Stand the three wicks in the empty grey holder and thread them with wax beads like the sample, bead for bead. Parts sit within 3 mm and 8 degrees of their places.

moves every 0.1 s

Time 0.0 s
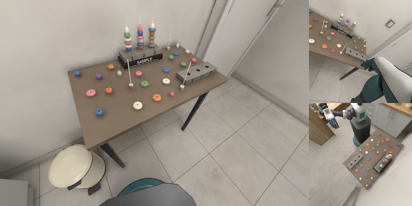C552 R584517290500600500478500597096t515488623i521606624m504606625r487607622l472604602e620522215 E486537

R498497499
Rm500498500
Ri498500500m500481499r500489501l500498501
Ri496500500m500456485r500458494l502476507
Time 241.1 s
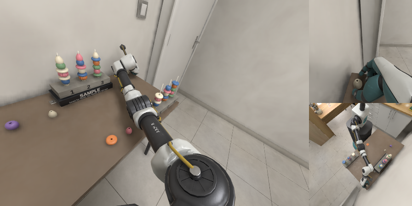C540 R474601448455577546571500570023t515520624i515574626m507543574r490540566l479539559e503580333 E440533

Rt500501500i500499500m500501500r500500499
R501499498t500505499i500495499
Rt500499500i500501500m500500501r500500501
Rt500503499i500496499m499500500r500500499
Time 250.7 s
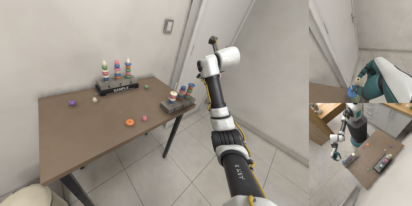C537 R574555399467577555586500551010t514530624i516565625m507545563r490543556l478542551e578581308 E468524

R494498504
R488499509
R484502511
R487504509
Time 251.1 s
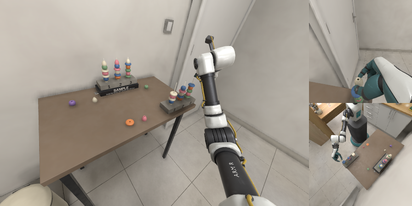C537 R571556402467577555586500551010t514530624i516565625m507545563r490543556l478542551e571581311 E468524

R493506504
R497508500
R500512499t502512497
R500514499
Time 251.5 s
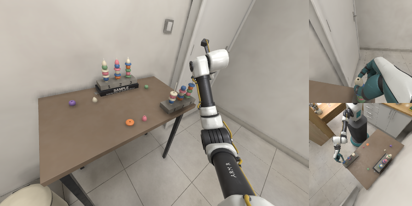C537 R569560404467577555586500551010t514530624i516565625m507545563r490543556l478542551e570584311 E468524

R500518499
R500518498
R500513498
R500505498
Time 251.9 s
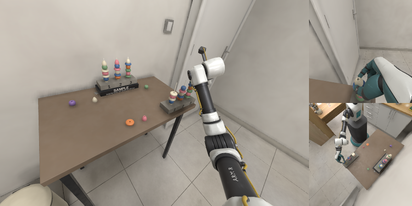C537 R569567404467577555586500551010t514530624i515565625m507545563r490543556l478542551e574587307 E468524

R499500499
hold
hold
R500498498
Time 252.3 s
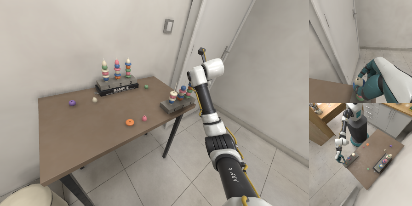C537 R569567404467577555586500551010t514530624i515565625m507545563r490543556l478542551e575588307 E468524

hold
Rt501506499i500494499
Rt499500500i500499500
Rt500498500i500502500
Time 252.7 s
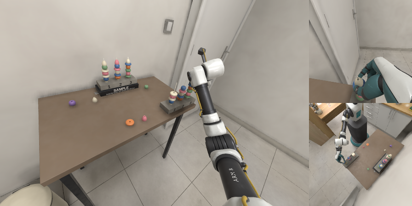C537 R569567404467577555586500551011t514529625i515566626m507545563r490543556l478542551e575588307 E468524

Rt500496500i501504500
Rt501494500i501505500m500499503r500499502l500499501
Ri500504500m500499507r500498504l500499504
Ri499501500m500498507r500499503l500499503
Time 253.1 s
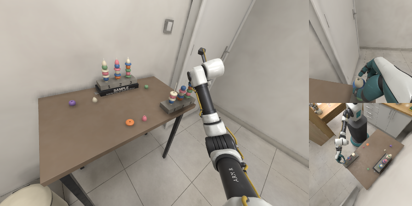C537 R569567404467577555586500551019t515523625i516571626m507544567r490541559l478541554e575588307 E468524

Rt500499500m500499507r500499506l501499505
R499493499t500498500i499501500m499500505l501499504
R497484499i500501500r500499505l500500503
R493477501501499500500t500495500i500505500r500500502l500500502
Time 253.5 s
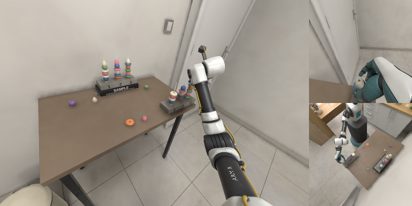C537 R569565404467577555586500551021t515522625i515572626m506543573r490541564l478540558e573587308 E468524

R487473504501498500500m500500501r500500502
R478476508501497500500m500500501r500500501
R468480511501495500500
R460490513501495500500l501499501
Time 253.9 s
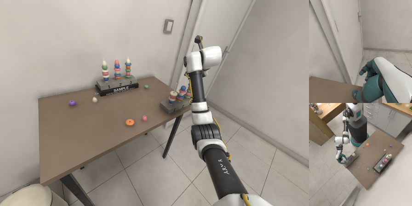C537 R561557407465576555584500555027t514518625i515576626m506543574r490540566l478540559e560582315 E468524

R456499515500495500500
R454509516500495500500
R454518517500495500500
R456525516500496500500
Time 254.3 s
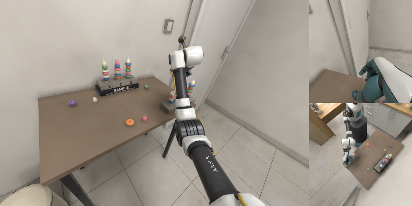C537 R541561415460576551579500561027t515518625i515576626m506543574r490540566l479539560e544581317 E468524

R458529516501496500500
R459530515501496501500
R460532515501496501500
R460532514501496501500
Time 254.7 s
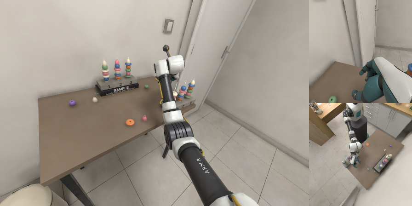C537 R525574422457576549576500565027t515518625i515576626m506543574r490540566l479539560e534584315 E468524

R461533513502496501500
R463530512502497501500
R466527510502497501500
R473521507502497501500
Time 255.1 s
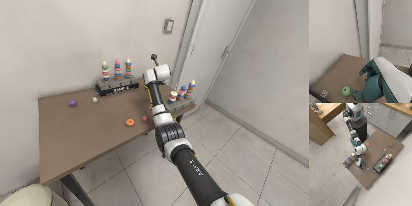C537 R511587427454574549573500569027t515518625i515576626m506543574r490540566l479539560e526586313 E468524

R480515503501498501500
R488509501501499501500
R493503500
hold
